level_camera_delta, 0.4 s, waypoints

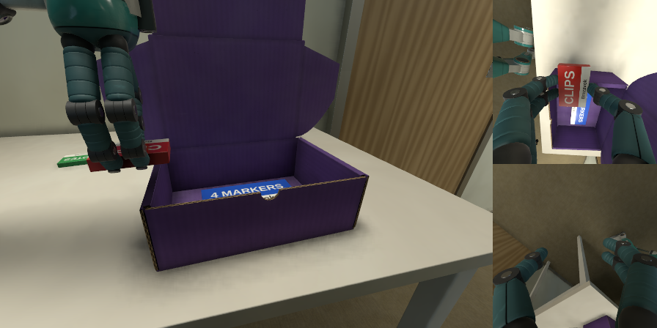R 618 67 150, 1 100 0, -44 0 -90, 84, tips 0 -51 146, 12 50 146, -12 50 146. L -120 70 207, 0 100 1, -29 -1 96, 39, tips 0 26 145, 12 -30 146, -12 -30 146. Base. Head 0 24. Camera 199, 0 41 91, 100 0 0

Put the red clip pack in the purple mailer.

R500500500500500500501t500500500i500500500m500500500 L573500547500504500485t500490497i500510498m500509498
